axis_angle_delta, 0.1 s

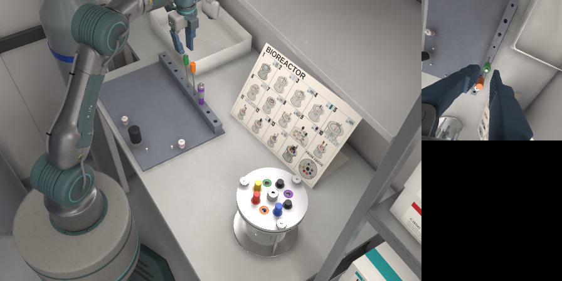R 660 39 242, 0 -1 -100, 95 -30 0, 25. Base. Camera -248 -668 1223, 50 34 -80, 56 -83 0

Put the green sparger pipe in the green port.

position: -0.2 0.1 -2.1; gripper: 2.8
base: 0.0 0.0 0.0
